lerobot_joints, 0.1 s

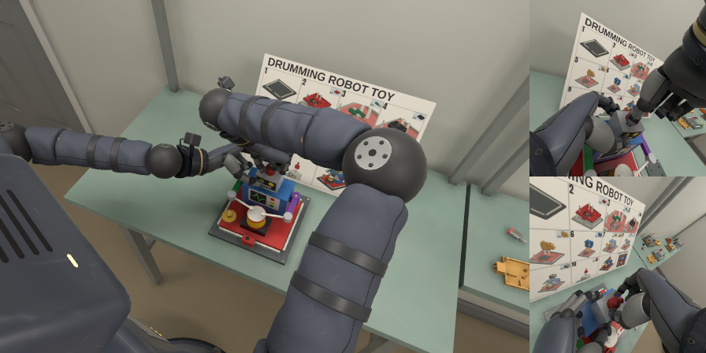R joints 119 7 -117 93 92 -94 135, 534 -54 968, 0 0 -100, 54 -84 0, 10, tips 13 29 124, 16 64 125, 7 44 71, -10 41 63, -21 39 57. L joints 69 42 -87 114 20 -27 131, 532 -35 932, 1 -91 -42, -100 -2 0, 38, tips 15 -21 125, 23 -74 126, 6 -75 125, -10 -43 56, -22 -41 51. Torso joints 616. Base. Camera 65 -207 1591, 56 20 -80, 40 -92 5
{"right_j1.pos": 118.8, "right_j2.pos": 7.3, "right_j3.pos": -117.0, "right_j4.pos": 93.2, "right_j5.pos": 92.1, "right_j6.pos": -93.9, "right_j7.pos": 135.0, "right_grip.pos": 10, "right_thumb_x.pos": 13.2, "right_thumb_y.pos": 28.7, "right_thumb_z.pos": 124.0, "right_index_x.pos": 15.9, "right_index_y.pos": 63.5, "right_index_z.pos": 124.8, "right_middle_x.pos": 6.5, "right_middle_y.pos": 43.8, "right_middle_z.pos": 71.3, "right_ring_x.pos": -10.2, "right_ring_y.pos": 40.7, "right_ring_z.pos": 63.3, "right_little_x.pos": -21.2, "right_little_y.pos": 39.5, "right_little_z.pos": 57.2, "left_j1.pos": 69.1, "left_j2.pos": 42.4, "left_j3.pos": -86.6, "left_j4.pos": 114.2, "left_j5.pos": 20.0, "left_j6.pos": -27.3, "left_j7.pos": 130.6, "left_grip.pos": 40, "left_thumb_x.pos": 14.5, "left_thumb_y.pos": -21.2, "left_thumb_z.pos": 124.6, "left_index_x.pos": 23.2, "left_index_y.pos": -74.4, "left_index_z.pos": 125.5, "left_middle_x.pos": 6.4, "left_middle_y.pos": -74.6, "left_middle_z.pos": 125.1, "left_ring_x.pos": -10.0, "left_ring_y.pos": -43.0, "left_ring_z.pos": 56.1, "left_little_x.pos": -22.1, "left_little_y.pos": -41.5, "left_little_z.pos": 50.5, "t1.pos": 616.5, "forward.pos": 0.0, "left.pos": 0.0, "turn_left.pos": 0.0}

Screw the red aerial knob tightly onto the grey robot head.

{"right_j1.pos": 118.5, "right_j2.pos": 6.7, "right_j3.pos": -117.1, "right_j4.pos": 91.9, "right_j5.pos": 93.1, "right_j6.pos": -94.9, "right_j7.pos": 136.5, "right_grip.pos": 0, "right_thumb_x.pos": 16.0, "right_thumb_y.pos": 42.0, "right_thumb_z.pos": 120.5, "right_index_x.pos": 17.6, "right_index_y.pos": 50.4, "right_index_z.pos": 121.3, "right_middle_x.pos": 6.5, "right_middle_y.pos": 43.6, "right_middle_z.pos": 68.9, "right_ring_x.pos": -10.2, "right_ring_y.pos": 40.8, "right_ring_z.pos": 60.9, "right_little_x.pos": -20.7, "right_little_y.pos": 40.0, "right_little_z.pos": 54.7, "left_j1.pos": 69.0, "left_j2.pos": 42.2, "left_j3.pos": -86.5, "left_j4.pos": 114.1, "left_j5.pos": 19.8, "left_j6.pos": -27.5, "left_j7.pos": 130.6, "left_grip.pos": 24, "left_thumb_x.pos": 16.4, "left_thumb_y.pos": -46.3, "left_thumb_z.pos": 117.6, "left_index_x.pos": 22.6, "left_index_y.pos": -61.4, "left_index_z.pos": 123.4, "left_middle_x.pos": 6.2, "left_middle_y.pos": -62.6, "left_middle_z.pos": 122.1, "left_ring_x.pos": -10.1, "left_ring_y.pos": -43.2, "left_ring_z.pos": 56.1, "left_little_x.pos": -21.8, "left_little_y.pos": -41.5, "left_little_z.pos": 50.4, "t1.pos": 616.4, "forward.pos": 0.0, "left.pos": 0.0, "turn_left.pos": 0.0}
